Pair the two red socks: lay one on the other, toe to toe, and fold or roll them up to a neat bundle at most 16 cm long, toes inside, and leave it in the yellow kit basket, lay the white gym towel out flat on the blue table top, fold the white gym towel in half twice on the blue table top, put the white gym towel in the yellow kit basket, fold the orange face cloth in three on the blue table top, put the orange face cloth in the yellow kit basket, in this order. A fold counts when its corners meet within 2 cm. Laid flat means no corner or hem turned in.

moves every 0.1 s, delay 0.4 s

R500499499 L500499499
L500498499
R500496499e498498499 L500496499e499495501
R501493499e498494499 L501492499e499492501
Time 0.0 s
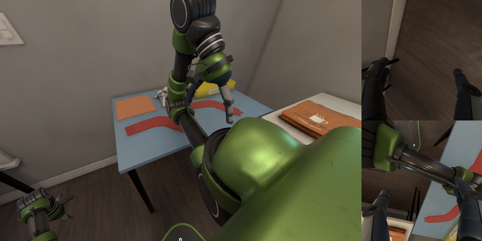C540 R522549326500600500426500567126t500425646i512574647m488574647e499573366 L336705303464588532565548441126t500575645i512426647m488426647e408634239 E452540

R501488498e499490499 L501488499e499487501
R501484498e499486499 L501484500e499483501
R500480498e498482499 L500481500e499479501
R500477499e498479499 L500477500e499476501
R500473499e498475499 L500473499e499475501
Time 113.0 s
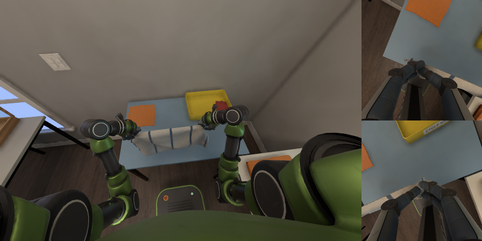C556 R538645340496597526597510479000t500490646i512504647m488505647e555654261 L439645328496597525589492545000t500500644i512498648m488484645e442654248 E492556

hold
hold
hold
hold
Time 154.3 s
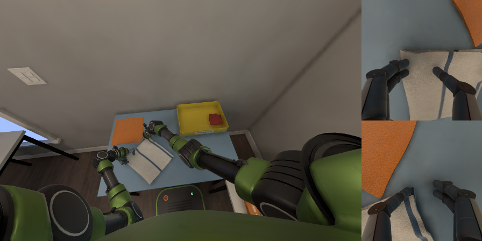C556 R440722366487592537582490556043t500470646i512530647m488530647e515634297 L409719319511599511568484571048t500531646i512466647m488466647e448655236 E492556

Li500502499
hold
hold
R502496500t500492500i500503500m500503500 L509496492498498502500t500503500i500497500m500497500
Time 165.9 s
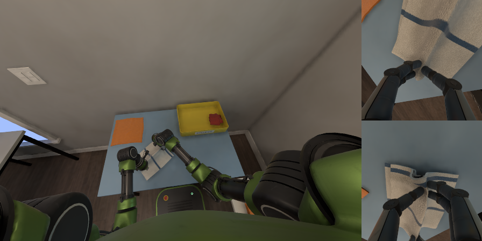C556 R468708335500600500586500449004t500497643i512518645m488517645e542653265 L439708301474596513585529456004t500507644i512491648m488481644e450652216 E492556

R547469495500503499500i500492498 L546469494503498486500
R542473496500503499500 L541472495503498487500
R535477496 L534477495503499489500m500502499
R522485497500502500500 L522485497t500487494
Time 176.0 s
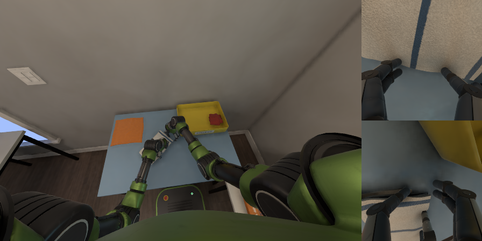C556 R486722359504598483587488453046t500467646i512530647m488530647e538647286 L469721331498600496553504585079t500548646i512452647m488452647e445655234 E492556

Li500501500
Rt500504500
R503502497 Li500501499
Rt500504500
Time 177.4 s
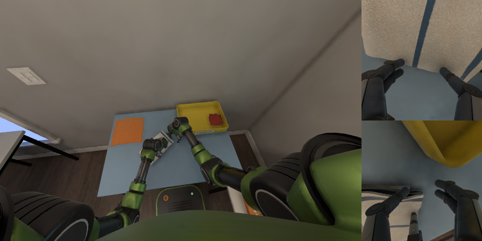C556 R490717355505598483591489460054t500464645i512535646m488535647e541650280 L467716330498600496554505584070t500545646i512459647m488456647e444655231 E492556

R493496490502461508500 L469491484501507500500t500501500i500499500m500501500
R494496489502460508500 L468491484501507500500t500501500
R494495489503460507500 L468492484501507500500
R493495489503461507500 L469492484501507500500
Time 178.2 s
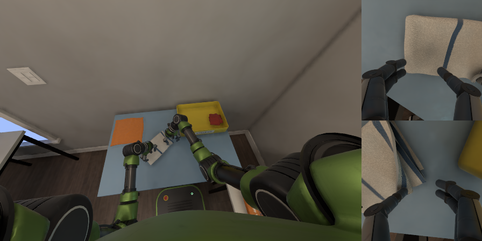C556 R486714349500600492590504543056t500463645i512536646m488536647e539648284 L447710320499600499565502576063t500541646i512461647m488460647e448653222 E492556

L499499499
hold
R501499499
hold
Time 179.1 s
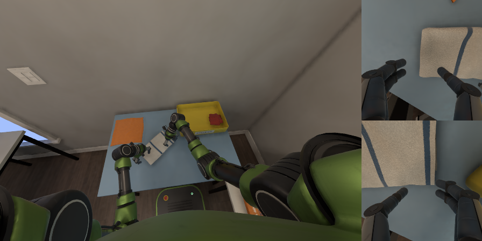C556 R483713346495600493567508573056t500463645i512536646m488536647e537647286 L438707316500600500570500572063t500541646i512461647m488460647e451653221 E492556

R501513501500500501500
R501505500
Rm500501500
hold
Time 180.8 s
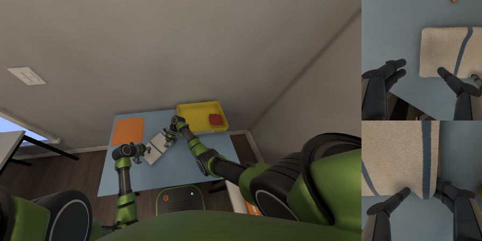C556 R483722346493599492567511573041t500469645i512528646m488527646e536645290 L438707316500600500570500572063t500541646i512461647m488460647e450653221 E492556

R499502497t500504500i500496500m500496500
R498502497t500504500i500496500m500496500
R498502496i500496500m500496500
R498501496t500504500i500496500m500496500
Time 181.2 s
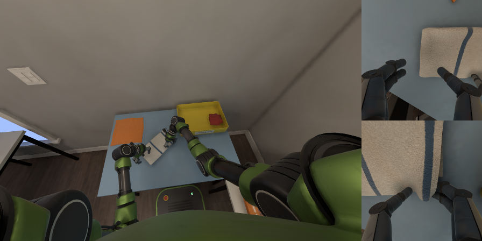C556 R482723346493599492567511573034t500473645i512524646m488523646e536645290 L438707316500600500570500572063t500541646i512461647m488460647e450653221 E492556

R498501496i500496500m500496500
Rt500503501i500495500m500496500
R499500497t500503501i500495500m500496500
R500500498t500503501i500495500m500496500
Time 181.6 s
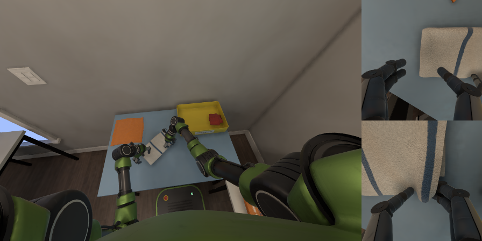C556 R481722345493599492567511573025t500477645i512519646m488518646e536645289 L438707316500600500570500572063t500541646i512461647m488460647e450653221 E492556

Rt500504500i500495500m500496500
Rt500505500i500495500m500496500
Rt500505500i500495500m500495500
Rt500500499i500494500m500495500
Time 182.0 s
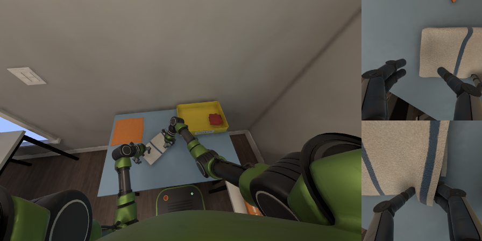C556 R481722344493599492567511573018t500480645i512515647m488515646e536646288 L438707316500600500570500572063t500541646i512461647m488460647e450653221 E492556

Rt500500499i500494499m500495500
Ri500493499m500495500
Rt500500501i500493499m500495500
Rm500494499
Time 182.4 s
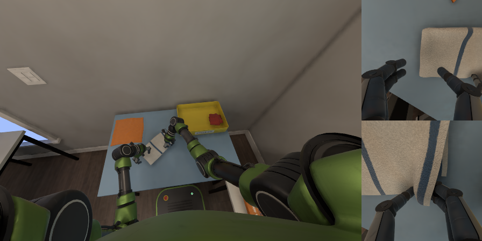C556 R481722344493599492567511573012t500481646i512510647m488509647e536646288 L438707316500600500570500572063t500541646i512461647m488460647e450653221 E492556

Rt500499500i500493499m500494499
Rt500503499i500496499m500497499
Rt500508497i500493496m500494497
Rt500514496i500490495m500491496
R499497497t500515495i500489495m500490495
R497486497i500489495
R493476497
R488468497
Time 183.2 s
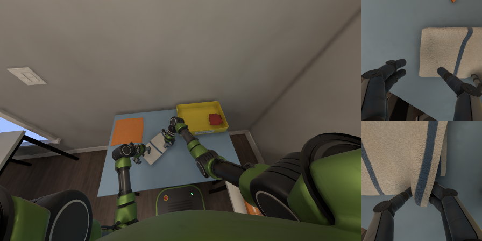C556 R481722344493599492567510573009t500479646i512506647m488504647e536646288 L438707316500600500570501572063t500541646i512461647m488460647e450653221 E492556

R482465499
R476464501
R472466504
R471470504
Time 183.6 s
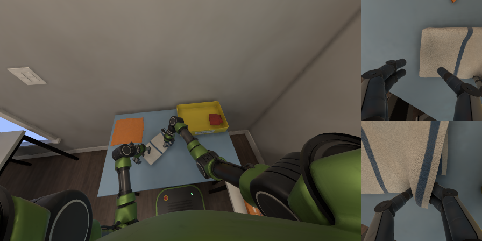C556 R480718344493599492567510573006t500481645i512505647m488503646e536646287 L438707316500600499570501572063t500541646i512461647m488460647e451653221 E492556

R475475504
R485484502
R494492500
hold
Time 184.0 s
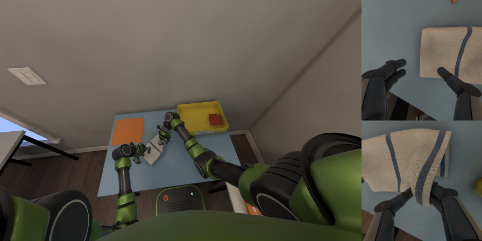C556 R472707344493599493567510573006t500481645i512505647m488503646e533645288 L438707316500600500570501572063t500541646i512461647m488460647e450653221 E492556

hold
hold
hold
R490501503
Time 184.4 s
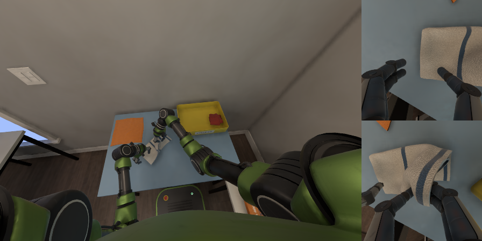C556 R466700345493599492567510573006t500481645i512505647m488503646e530643291 L439707316500600500570500572063t500541646i512461647m488460647e451653221 E492556

R480502506
R472503509
R471506510
R479513511
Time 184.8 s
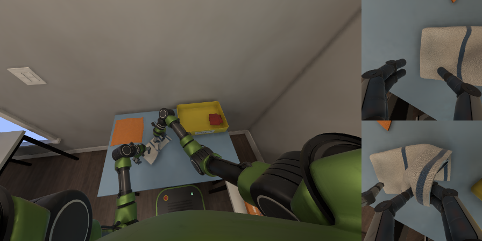C556 R465701346493599492567510573006t500481645i512505647m488503646e529642291 L438707316500600500570500572063t500541646i512461647m488460647e451653221 E492556

R489520511500500501500
R500524510
R505523508
R505516505
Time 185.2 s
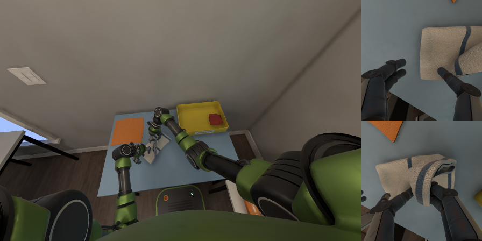C556 R457702349493599492567510573006t500481645i512505647m488503646e524638296 L438707316500600500570501572063t500541646i512461647m488460647e451653221 E492556

hold
hold
hold
hold
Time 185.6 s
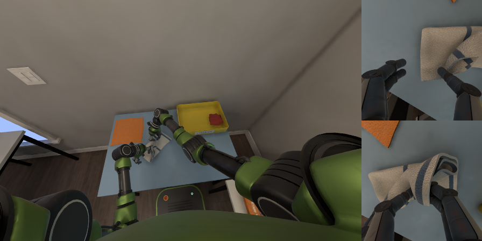C556 R456710352493599492567511573006t500481645i512505647m488503646e520633301 L438707316500600500570500572063t500541646i512461647m488460647e451653221 E492556

R514500499
R526501498
R538503497
R540505496
R536510496
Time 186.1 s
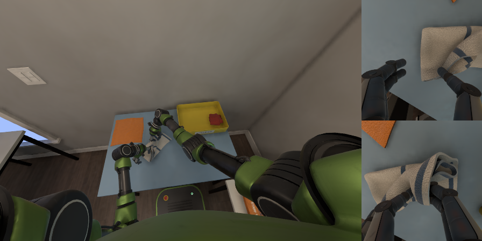C556 R457712353493599492567511573006t500481645i512505647m488503646e520632302 L439707316500600500570500572063t500541646i512461647m488460647e451653221 E492556

R528515497
R521519497
R515520498500500499500
R510515498
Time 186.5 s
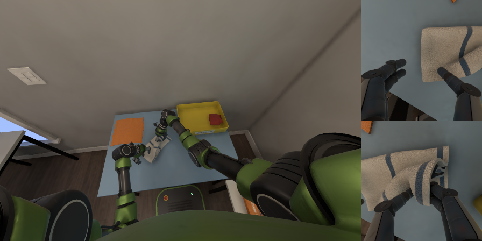C556 R469713352492599492567511573006t500481645i512505647m488503646e528639297 L438707316500600500570500572063t500541646i512461647m488460647e450653221 E492556

hold
hold
hold
hold
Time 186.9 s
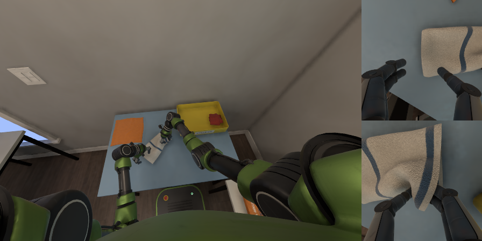C556 R475719351493599492567511573006t500481645i512505647m488503646e531640296 L438707316500600500570500572063t500541646i512461647m488460647e451653221 E492556

R499500497501500499500t500510497i500494497m500495497
R498500496502500499500t500498499i500510500m500511500
R498500497503500498500t500484501i500523501m500527501
R500501499t500479500i500528500m500530500
R502501501502500498500t500478501i500527500m500527500
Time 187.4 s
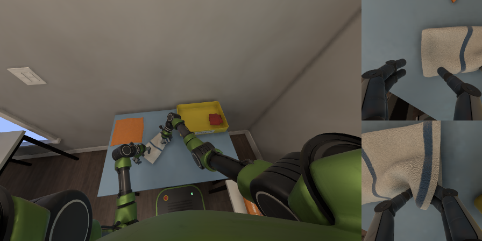C556 R475720351493599492567510573006t500481645i512505647m488504646e531640296 L438707316500600500570500572063t500541646i512461647m488460647e451653221 E492556

R503501502502500498500t500483499
R503500502502500498500t500488499i500509499m500507499
R503500502503500498500m500502500
R503500502t500496500
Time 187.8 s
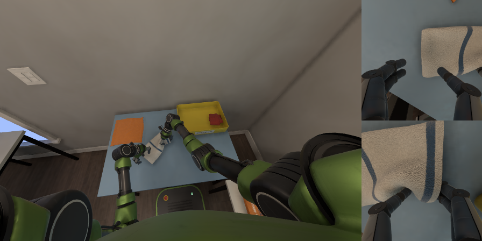C556 R475721351495600495568507573050t500464645i512530647m488532647e531641295 L438707316500600500570500572063t500541646i512461647m488460647e451653221 E492556

R503500502503500498500t500499501
R503500502502500498500t500501501
R503499501502500498500t500503501
R503499502t500505501
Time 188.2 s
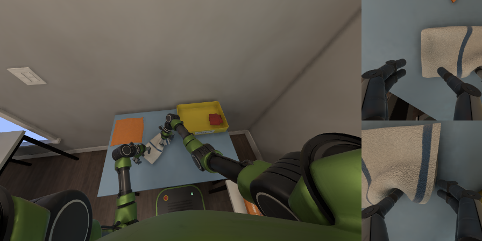C556 R476721352498600498568503574069t500453644i512539646m488539647e531641294 L438707316500600500570501572063t500541646i512461647m488460647e451653221 E492556

R503500502501500499500t500506501
R504500503t500506500
R504500502t500505500
R504500502t500505500
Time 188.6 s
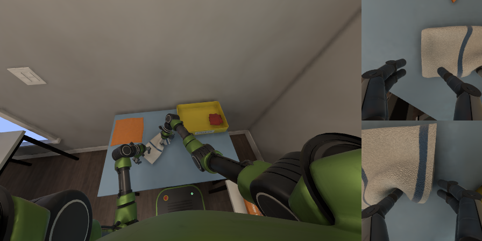C556 R477721353500600500568501574068t500454646i512539646m488539647e531642294 L438707316500600500570500572063t500541646i512461647m488460647e451653221 E492556

R503500502t500504500
R503500503
R503499502t500503499
hold
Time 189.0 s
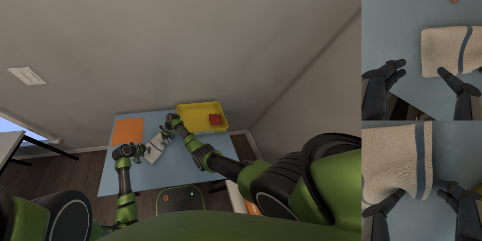C556 R478721354500600500568500574064t500458646i512539646m488539647e531641294 L438707316500600500570500572063t500541646i512461647m488460647e451653221 E492556

hold
R501500500t500501500
hold
hold
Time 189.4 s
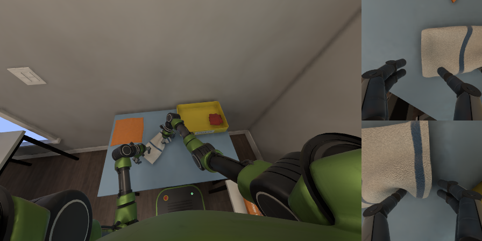C556 R479721355500600500568500574061t500461645i512539646m488539647e531641295 L438707316500600500570500572063t500541646i512461647m488460647e451653221 E492556

Rt500500501
R501493499t500509500i500492500m500492500
R502482498t500512500i500488500m500488500
R502474498500503500500t500512500i500488500m500488500
R502472497500509501500t500512500i500488500m500488500
R501477498500520503500t500512500i500488500m500487500
R500486499500533504500t500505500i500489500m500493500
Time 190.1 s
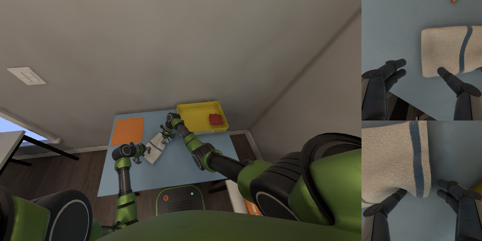C556 R479720355500600500568500574054t500464646i512536646m488536647e532642294 L438707316500600500570500572063t500541646i512461647m488460647e451653221 E492556

R500493500500543506500t500505500i500495500m500494500
R500496500500548506500t500501500i500499500m500499500
R500497500500550507500t500505499i500499500m500496499
R499498500500550507500t500502500i500498500m500498500
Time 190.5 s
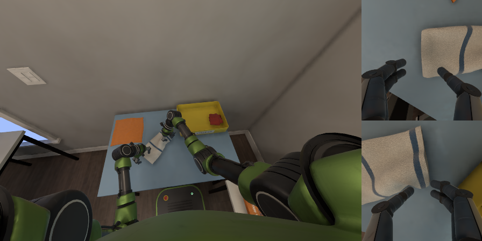C556 R479712354499600500575501567029t500478646i512524646m488523647e534644291 L438707316500600500570500572063t500541646i512461647m488460647e451653221 E492556

R498498500500550507500t500505498i500496499m500496498
R498498500500549507500t500499500i500498500m500499500
R498498500501547507500
R499499500501542506500t500498501
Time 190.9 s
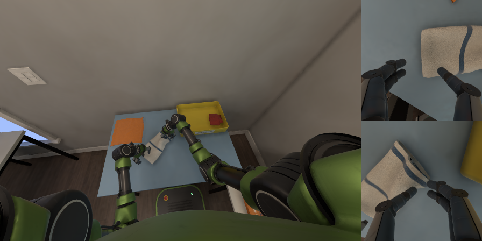C556 R479710355493600502598506519019t500482645i512518647m488518647e540649281 L438707316500600500570500572063t500541646i512461647m488460647e450653221 E492556

R499499499501532505500
R499499499
hold
R500499500500502500500
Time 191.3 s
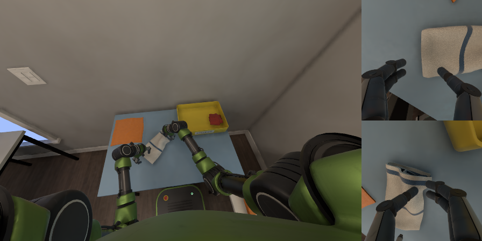C556 R478710355488599508588515455015t500483645i512516646m488516646e545653268 L438707316500600500570501572063t500541646i512461647m488460647e450653221 E492556

hold
hold
hold
R498500505491498503500
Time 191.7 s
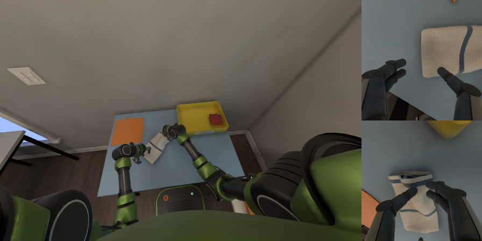C556 R477710356486598511576518438016t500483645i512516646m488516646e546653266 L438707316500600500570501572063t500541646i512461647m488460647e450653221 E492556

R496500513481495506500
R494500520473493509500
R493500522470492511500
R493499522470492511500
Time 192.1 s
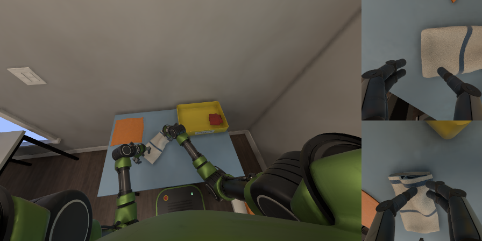C556 R477710356487599511576517437016t500483645i512516646m488516646e545653267 L438707316500600500570501572063t500541646i512461647m488460647e450653221 E492556

R494498519473493510500
R496497512482496507500
R499497505491498503500
hold
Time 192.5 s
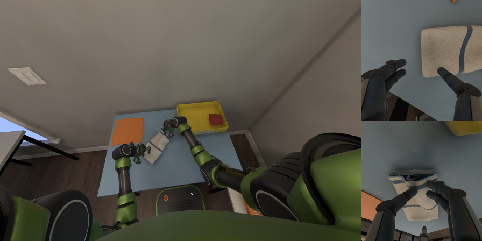C556 R475710361478596484579508439016t500483645i512516646m488516647e540649282 L438707317500600500570501572063t500541646i512461647m488460647e450653221 E492556

hold
R500499499
hold
hold
